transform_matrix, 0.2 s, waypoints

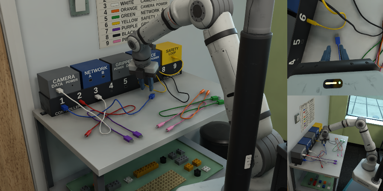R 618 136 58, 22 -19 -96, -66 -75 0, 28. Camera -541 491 574, 87 -26 -42, -29 -96 -2
matrix: 0.719 -0.659 0.219 0.618 -0.631 -0.752 -0.192 0.136 0.291 0.000 -0.957 0.058; gripper: 0.028

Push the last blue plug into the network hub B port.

matrix: 0.721 -0.656 0.221 0.618 -0.628 -0.754 -0.192 0.134 0.293 0.000 -0.956 0.051
